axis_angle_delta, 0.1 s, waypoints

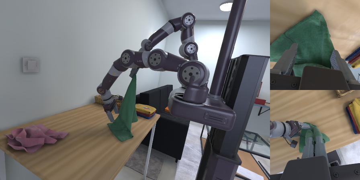R 443 -70 382, 36 -9 -93, -25 -97 -1, 7. L 499 8 86, -26 -39 -89, 20 -92 35, 76. Base. Camera 70 758 463, 37 -91 -19, -91 -40 14

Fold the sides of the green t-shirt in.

right position: 0.0 0.0 0.0; rotation: -0.40 0.92 -0.01 0.2; gripper: 0.5
left position: 0.0 -1.2 -0.1; rotation: -0.28 0.96 -0.03 2.8; gripper: 7.2
base: 0.0 0.0 0.0
